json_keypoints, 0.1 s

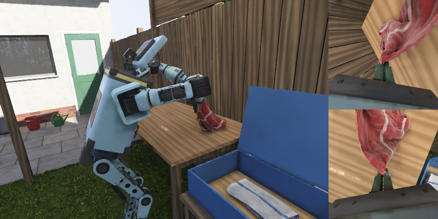R 519 -88 386, 25 19 -95, 62 -78 1, 4. L 686 56 397, 58 -27 -77, -54 59 -61, 3. Base. Camera -134 -1177 776, 34 90 -28, 93 -37 -6
{"right": {"points": [488.5, -110.2, 499.8, 511.2, -78.5, 385.7, 526.2, -97.5, 386.0]}, "left": {"points": [617.0, 88.1, 489.5, 680.2, 62.9, 390.0, 692.5, 49.5, 403.9]}, "base": [0.0, 0.0, 0.000]}

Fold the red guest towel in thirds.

{"right": {"points": [490.4, -112.2, 522.2, 506.8, -81.2, 406.8, 523.6, -98.6, 407.1]}, "left": {"points": [607.9, 92.0, 515.6, 663.7, 74.0, 410.2, 678.9, 61.6, 423.0]}}
